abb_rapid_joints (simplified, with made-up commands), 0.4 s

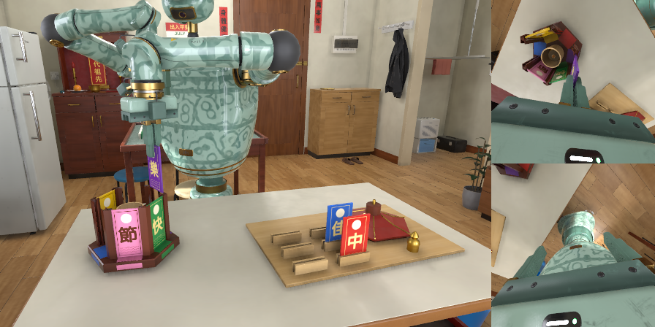R joints 119 15 -79 123 -101 113 -107, 285 -18 336, 0 0 -100, 0 -100 0, 110. L joints 107 38 -96 97 131 -106 -20, 511 182 225, 0 -1 -100, -93 37 0, 3. Torso joints 305. Base. Camera 1059 694 403, -86 -43 -28, -45 89 0
T_ROB_R: MoveAbsJ [119.2,15.2,-78.6,122.9,-101.3,113.2,-106.9], v10, fine, tool0;
T_ROB_R: g_MoveTo 110.0;
T_ROB_L: MoveAbsJ [106.9,38.5,-96.2,96.8,130.7,-106.4,-20.2], v10, fine, tool0;
T_ROB_L: g_MoveTo 3.0;
Set_torso [304.9];
Set_base [0.0,0.0,0.0];

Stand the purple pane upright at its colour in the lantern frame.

T_ROB_R: MoveAbsJ [119.2,15.3,-78.7,122.9,-101.3,113.2,-107.0], v10, fine, tool0;
T_ROB_L: MoveAbsJ [100.5,38.4,-96.2,96.8,123.0,-101.7,-22.1], v150, fine, tool0;
T_ROB_L: g_MoveTo 0.0;
